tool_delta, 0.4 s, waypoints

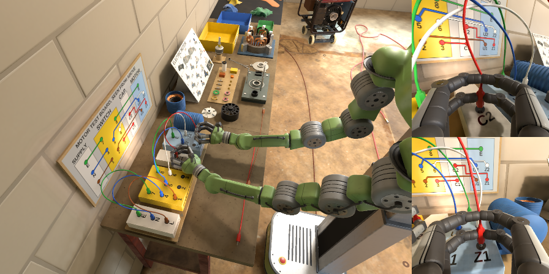R -66 931 837, -95 2 32, 32 0 95, 0, tips 18 -6 130, 18 4 130, -18 12 130, -18 -12 130. L -159 931 708, -72 0 69, 69 -1 72, 0, tips 19 5 129, 18 -4 129, -18 -11 129, -18 12 129. Base. Camera 1042, -1 76 65, 100 1 0

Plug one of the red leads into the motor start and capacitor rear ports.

R494500499500499500500t500523480i500466464m500466469r500534469 L493500499500499500501t500477480i500532468m500533470r500466471 B500500500
